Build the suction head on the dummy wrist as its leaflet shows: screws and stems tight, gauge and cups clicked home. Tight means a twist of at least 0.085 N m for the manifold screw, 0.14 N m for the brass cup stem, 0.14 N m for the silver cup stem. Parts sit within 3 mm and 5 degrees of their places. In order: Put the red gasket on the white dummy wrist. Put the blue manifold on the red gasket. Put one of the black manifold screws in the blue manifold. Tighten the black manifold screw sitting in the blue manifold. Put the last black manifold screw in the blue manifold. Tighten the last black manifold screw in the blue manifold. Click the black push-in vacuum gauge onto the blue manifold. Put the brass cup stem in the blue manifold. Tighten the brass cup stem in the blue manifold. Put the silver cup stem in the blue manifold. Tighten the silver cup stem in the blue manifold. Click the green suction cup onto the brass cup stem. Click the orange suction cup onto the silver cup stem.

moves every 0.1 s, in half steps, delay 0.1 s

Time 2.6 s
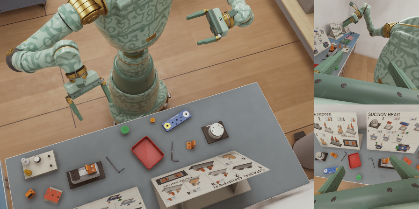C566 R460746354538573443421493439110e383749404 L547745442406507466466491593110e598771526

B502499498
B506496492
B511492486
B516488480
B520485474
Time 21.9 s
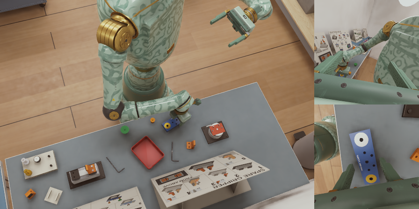C566 R542842383500600500557500418062e470789373 L575745439418507443442491581110e602771533

R498522499
hold
hold
R500500500
R500500500500500500460
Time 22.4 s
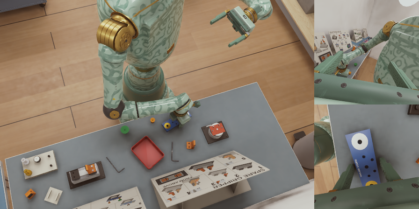C566 R542847383500600500556500417062e470790374 L575745439418507443442491581110e602771533

R500500500500500500460
R500498500500500500460
R500498500500500500490
R500498500500500500490
R500498500500500500490
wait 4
R500484500
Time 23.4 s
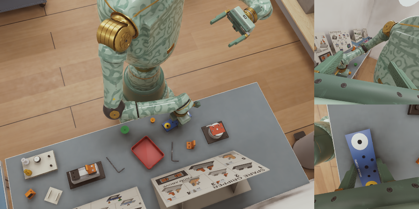C566 R542848383500600500556500417046e470790374 L575745439418507443442491581110e602771533

R501468498500502500500
R509458492500514500500e508496494
R519456485500530500500
R530458478500548500500
R536464471500560500500
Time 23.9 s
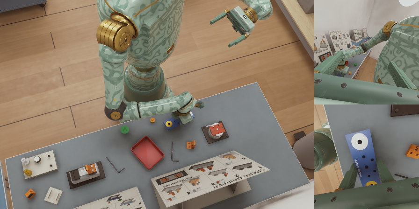C566 R545839380500600500542500409046e472789373 L575745439418507443442491581110e602771533

R540470471500566500500
R540474471498568499500e542496500
R539476474498568499500e541498504
R537478476500568500500
R536480478500568500500
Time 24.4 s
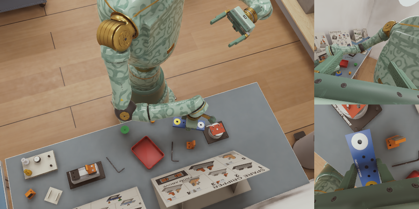C566 R555832373500600500481500402046e483787372 L575745439418507443442491581110e602771533

R536482478498570499500
R535482481498570499500
R534484483500568500500e538494507
R536484486500568500500
R533486487498568499500
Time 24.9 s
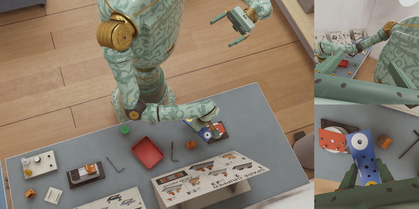C566 R565828368500600501426500433046e493785372 L575745439418507443442491581110e602771533

R533486489498568499500
R531488493500568500500
R531488495500568500500
R530490497498570499500e533496514
R530490497498570499500e532496518
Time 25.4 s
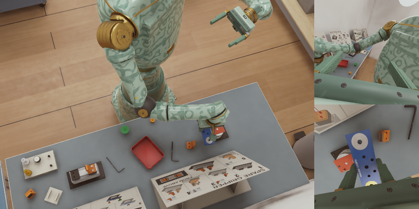C566 R575825365500600500400500498046e504782375 L575745439418507443442491581110e602771533

R527492500500568500500
R527492502500568500500
R528496504498568499500
R527498506498568499500
R527498508500568500500
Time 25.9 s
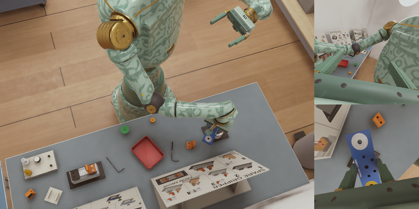C566 R582824365500600500415500553046e511781378 L575745439418507443442491581110e602771533

R524500510500566500500
R522504511498562499500
R518508510499554498500
R514512509501542498500
R508516507500528500500
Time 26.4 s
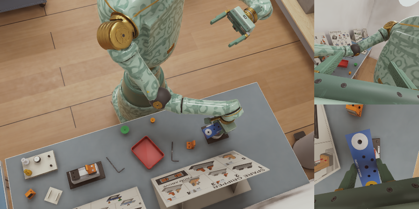C566 R588826368500600500457500590046e517779383 L575745439418507443442491581110e602771533

R505516506500516500500
R501510502
hold
hold
hold
hold
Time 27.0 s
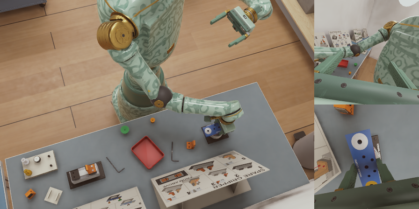C566 R589830368500600500466500594046e518779384 L575745439418507443442491581110e602771533

R499502504498502499500
R500506506497502497500
R500506506
R499508502
R500510500
R500508500
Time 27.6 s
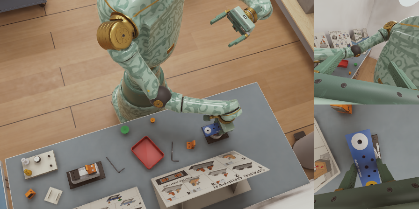C566 R589832369501600499467501594046e517780385 L575745439418507443442491581110e602771533

R500506500
R499506502
R499506502
R500504500
R500502500
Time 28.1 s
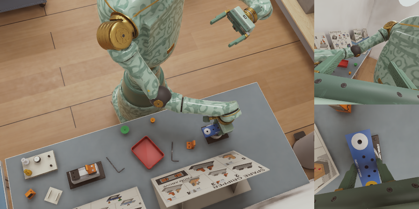C566 R589834369501600499467502594046e517780385 L575745439418507443442491581110e602771533

hold
hold
R499502502498500499514
hold
hold
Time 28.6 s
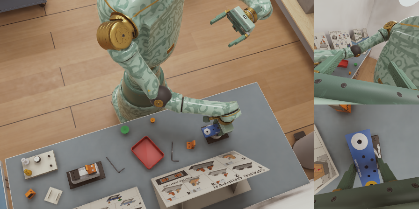C566 R589835369501600498467502594060e518780385 L575745439418507443442491581110e602771533

hold
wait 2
R500484500
R496468499
R481460494500498500500
R459460492502494501500
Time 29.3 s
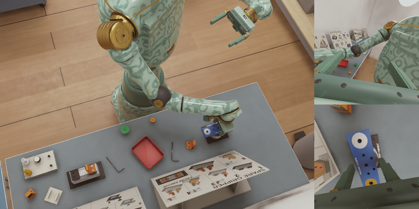C566 R589831369501600498467502594060e517780385 L575745439418507443442491581110e602771533

R431466485502488501500
R410472479500484500500
R399480475499482502500
R395486474501482502500e407518463
R393490474501482502500e393496438
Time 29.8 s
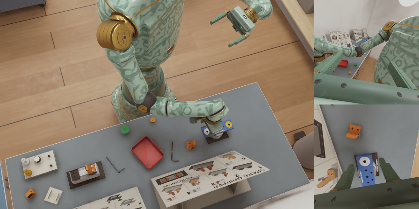C566 R568823364502600498455503589060e496789378 L575745439418507443442491581110e602771533

R392492475501482502500e388480434
R390494477501482502500e391480454
R392496477501480502462e395486474
R392498475503480503500e398486485
R392498475501482502500e397482494
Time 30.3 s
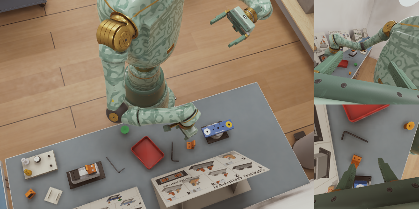C566 R539820358502600498440503580025e466785368 L575745439418507443442491581110e602771533

R392498475501482502500e397478502
R392500475501482502500e400476511
R392500475501480502500e403476523
R392502475501480502500e407478532
R392502475499482502500e414482543
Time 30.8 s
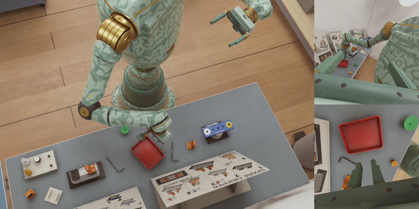C566 R514820351502600499428502570022e445780371 L575745439418507443442491581110e602771533

R393504474499482502500e423488552
R393504474499482502500e434492559
R391506475501482502500e445496563
R391506475501482502500e455498564
R391506475499482502500e465500560
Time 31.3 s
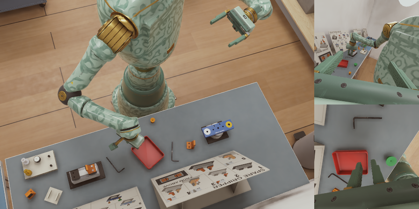C566 R483821344502600499416502555022e423778388 L575745439418507443442491581110e602771533

R391508475499482502500e472500556
R391510475499482502500e480502550
R392510475499482502500e487502544
R392510475499482502500e491504535
R392512475499482502500e494502525
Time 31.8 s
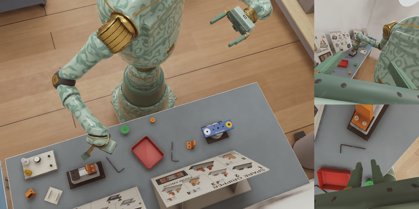C566 R458822338502600499409502541022e419778399 L575745439418507443442491581110e602771533

R392512475499482502500e497502518
R392514477499482502500e499502510
R392516477499482502500e499502502
R392518475499482502500e500500492
R394520476499482502500e501496484
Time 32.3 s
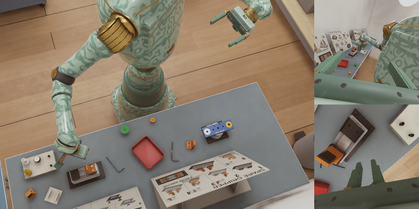C566 R430826331501600499403501525022e418778403 L575745439418507443442491581110e602771533

R400524478499482502500e503494478
R406526480499484502500
R424528483499486502500
R441530486499490502500
R462526493499494502500
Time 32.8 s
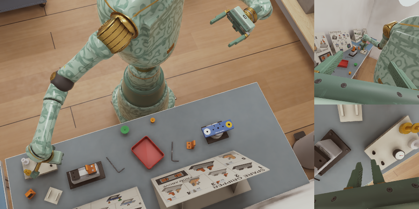C566 R405832325501600500401501510022e418776397 L575745439418507443442491581110e602771533

R480522498
R492512500498498501500
R498504501
hold
hold
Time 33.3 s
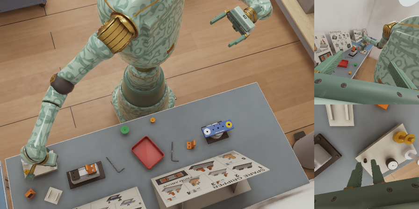C566 R400837323501600499400501507022e418776394 L575745439418507443442491581110e602771533

R500500500
hold
R501500498
hold
hold
R500500500
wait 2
R502510499
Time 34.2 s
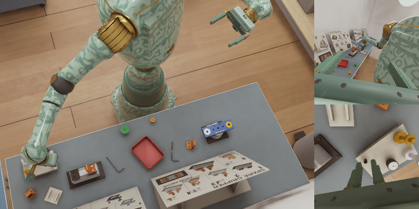C566 R400837323500600499400500507022e419776394 L575745439418507443442491581110e602771533

R504520499
R504520499
R502516501
R500508500
hold
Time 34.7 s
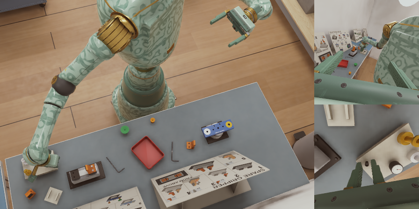C566 R401841323500600499400500507022e420777393 L575745439418507443442491581110e602771533

R500500500
R500500500500500500478
hold
hold
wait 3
R500478500
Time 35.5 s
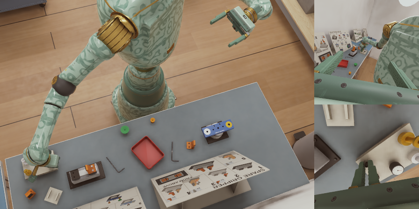C566 R401841323500600499400500507009e420777393 L575745439418507443442491581110e602771533

R502456501
R510438503500498500500
R523430507501496498500e485492514
R546428512501492498500
R570430517502486499500
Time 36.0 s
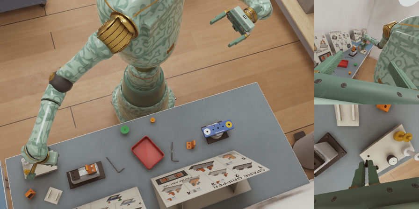C566 R403829323500600498400500506009e417775396 L575745439418507443442491581110e602771533

R585440522502482499500
R593450524502482499500
R599460524502482499500
R601466525501480498500
R605470526501480496500
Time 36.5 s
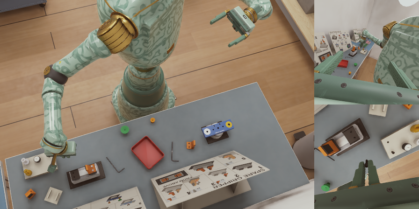C566 R425814329499600499400499491009e412771401 L575745439418507443442491581110e602771533

R607474526503480497500e494482477
R607478526502480499500
R608480525501480498500
R608484525501480498500
R607486526501480498500
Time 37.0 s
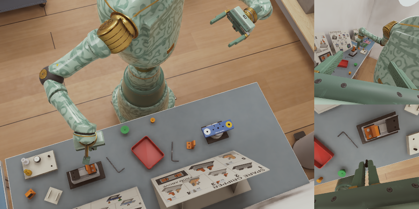C566 R453807336500600499404500472009e410765394 L575745439418507443442491581110e602771533

R607488526501480498500
R609488525501478498500e532482424
R609490525502478499500
R609492525502480499500
R609494525501480496500
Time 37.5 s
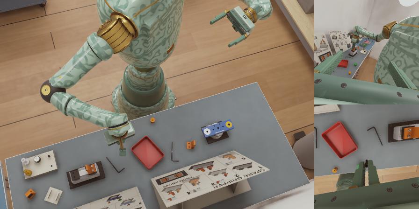C566 R482804343499600499411499454009e417759375 L575745439418507443442491581110e602771533

R607494526501480496500e568456414
R595496523501482496500e571460426
R580498518501484496500e569496452
R576498517501486496500e572548478
R590498521499484498500e591566484
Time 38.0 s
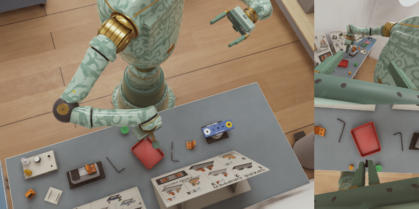C566 R507804350499600500420500440009e435750354 L575745439418507443442491581110e602771533

R603502525499480498500
R611502526498480499500
R611502526500480500500
R608504525501480498500
R605508526501480498500
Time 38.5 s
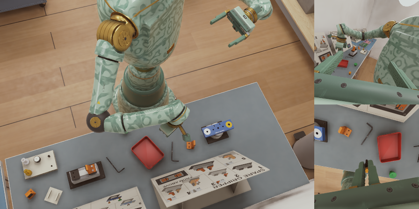C566 R533804356499600500431499428009e463765351 L575745439418507443442491581110e602771533

R605510526499480498500e609532527
R607510526499480498500e607530535
R607514526499480498500e604524542
R605518526499480498500e602518550
R603520525499480498500e598514557
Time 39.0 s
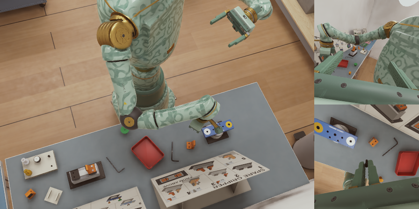C566 R562807363500600500446500416009e492772359 L575745439418507443442491581110e602771533

R601524527499480498500e594510562
R597532525499482498500
R587536523499484498500
R568540517499486498500
R547540510499490498500
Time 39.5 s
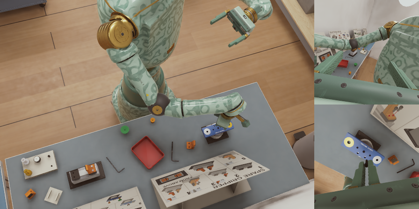C566 R590815370499600500462500407009e520771376 L575745439418507443442491581110e602771533

R526534504
R510524501501498498500
R502516501
R498506499
hold
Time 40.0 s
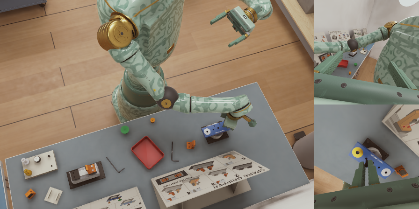C566 R595822371500600500466500406009e523771379 L575745439418507443442491581110e602771533

hold
hold
hold
R498500501
hold
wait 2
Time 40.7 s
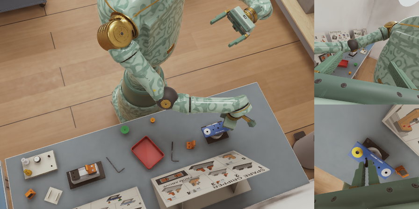C566 R595822371500600500466500406009e523771379 L575745439418507443442491581110e602771533

R499502502
R499506504
R499510504499500498500
R499510502
R500510500
R500510500
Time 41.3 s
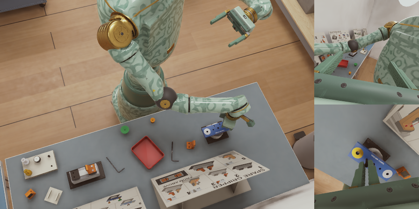C566 R595825371501600500466500406009e522772380 L575745439418507443442491581110e602771533

R499510502
R498510501
R498510499
R498510499
R500510500
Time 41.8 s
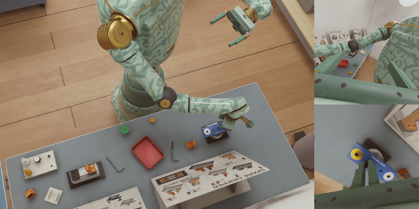C566 R595828371501600500466500406009e522772380 L575745439418507443442491581110e602771533

R500508500
R500508500
R500508500
R500508500
R500504500
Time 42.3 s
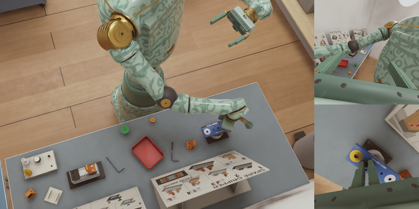C566 R595830371501600500466500406009e523772381 L575745439418507443442491581110e602771533

hold
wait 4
R501498502
hold
hold
R499496502500506500500
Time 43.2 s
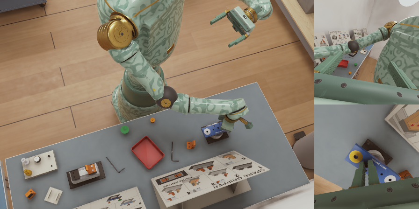C566 R595830371501600500466500406008e523772381 L575745439418507443442491581110e602771533

R499496502500518500500
R499496502500552500500
R499496502500586500500
R501496502500604500500
R501496502500606500500
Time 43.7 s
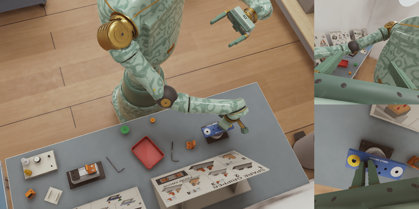C566 R595830371501600500427500431008e523773382 L575745439418507443442491581110e602771533

R501496502501608498500
R501496502501608498500
R501496502501608498500
R501496502501606498500
R503496503501606498500
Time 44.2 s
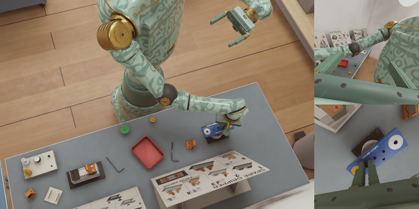C566 R595831371501600499406501533008e523775386 L575745439418507443442491581110e602771533

R503496503501608498500
R503496503501608498500
R503494503501608498500
R503494503501608498500
R503494503501608498500
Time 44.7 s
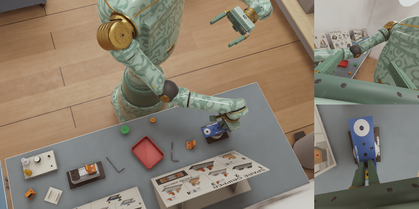C566 R594831371500600499467501594008e524777390 L575745439418507443442491581110e602771533

R504494501501606498500
R504494501501606498500
R504494501501608498500
R504494501501608498500
R504494501499608498500
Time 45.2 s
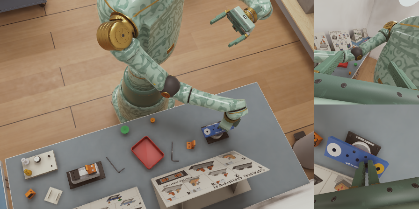C566 R595831371500600500568500573008e527778397 L575745439418507443442491581110e602771533

R504494501499608498500
R504494501501608498500
R504494499501606498500e509496517
R502494499499606498500
R502494499499608498500e507496517
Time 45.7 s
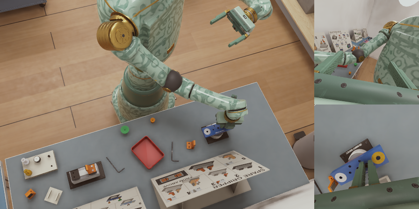C566 R595831371500600500600500493008e529777402 L575745439418507443442491581110e602771533

R502494501501608498500e505496510
R502494501501600498500
R502494501501562498500
R502494501498522499500
R502494501498504499500
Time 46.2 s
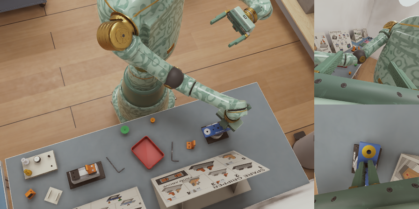C566 R595831371501600500566500425008e530777405 L575745439418507443442491581110e602771533

hold
R502494501500498500510
R502496501500492500509
R499496502500482500500
R498502501500448500500
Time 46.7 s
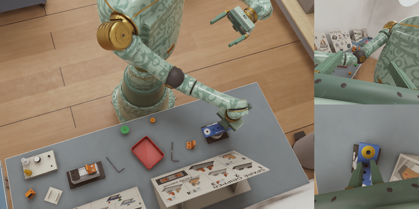C566 R595830371500600500568499427017e531776405 L575745439418507443442491581110e602771533

R498502499500412500500e488508478
R498500499500396500500
R498500499500392500500
R498500501500392500500
R498500501502394501500
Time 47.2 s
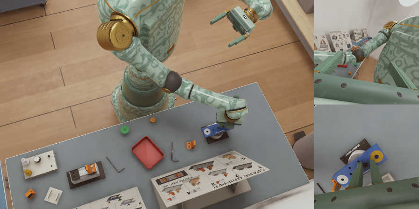C566 R595830371501600499600499502017e528778401 L575745439418507443442491581110e602771533

R500500500502394501500
R501498498500392500500e490496470
R500500500500392500500
R498500501500394500500
R498500501500394500500
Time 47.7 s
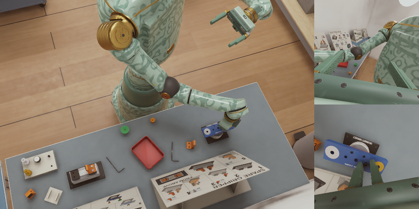C566 R595831371501600500544500590017e525778393 L575745439418507443442491581110e602771533

R500498500500394500500
R500498500500394500500
R498500499499392502500
R498500499499392502500
R500498500500394500500
